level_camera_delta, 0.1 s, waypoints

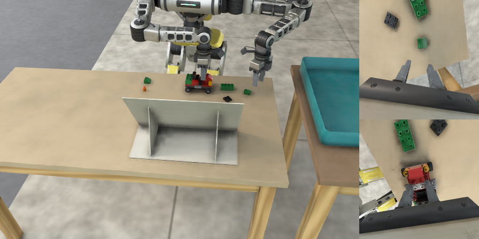R 89 872 1332, 0 100 0, -16 0 -99, 30. L 335 857 1250, 0 100 1, 69 0 72, 42. Base. Camera 948, -2 65 76, 100 3 0

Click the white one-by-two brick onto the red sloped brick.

R500501499500501500512 L500500500500498500500
